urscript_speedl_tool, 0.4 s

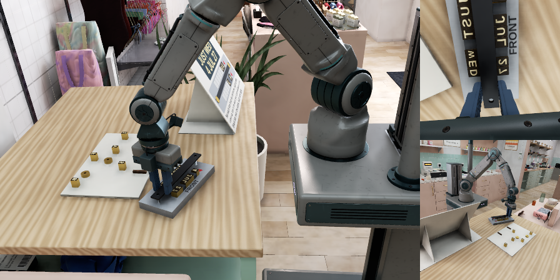R -154 574 788, 1 100 1, 88 -1 -47, 23. Base. Camera 629, -3 49 87, 100 6 0

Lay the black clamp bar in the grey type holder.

speedl(in_tool([-0.001, 0.001, 0.005, 0.00, 0.00, 0.00]), a=5)
rq_move(220)
set_base([0.000, 0.000, 0.000])
